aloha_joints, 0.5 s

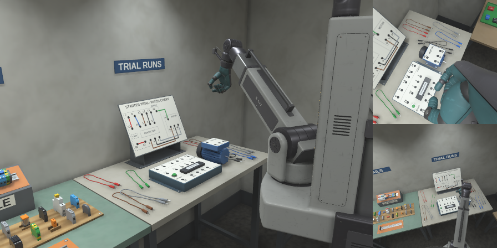R joints 44 124 74 11 -108 80, 478 -311 451, 54 47 -69, -19 -74 -65, 1, tips 18 33 104, 18 62 105, 7 36 87, -9 32 78, -18 32 70. Torso joints 704. Base. Camera -11 1035 667, 41 -88 -26, -91 -42 -1
[0.773, 2.172, 0.074, 0.187, -1.883, 1.395, 0.01, 0.018, 0.033, 0.104, 0.018, 0.062, 0.105, 0.007, 0.036, 0.087, -0.009, 0.032, 0.078, -0.018, 0.032, 0.070, 0.704, 0.000, 0.000, 0.000]

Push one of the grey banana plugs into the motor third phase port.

[0.773, 2.172, 0.074, 0.189, -1.884, 1.395, 0.01, 0.018, 0.033, 0.104, 0.018, 0.063, 0.105, 0.006, 0.036, 0.087, -0.009, 0.031, 0.077, -0.017, 0.032, 0.071, 0.704, -0.069, -0.079, -0.003]
